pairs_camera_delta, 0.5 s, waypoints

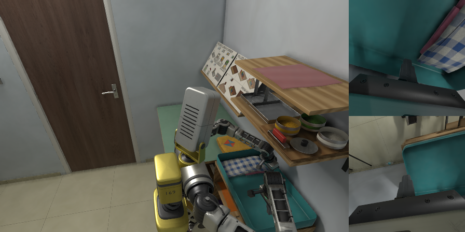R 428 428 896, 18 84 51, -17 -48 86, 0. L 607 344 1260, 38 73 57, -32 -48 82, 0. Base. Camera 1826, -5 -85 -53

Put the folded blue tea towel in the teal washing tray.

R: position x=+0 y=+0 z=+0 | L: position x=+10 y=-1 z=+7 rotation rx=+1.2 ry=+7.4 rz=+5.4 | base forward=+0 left=+0 turn_left=+0.0
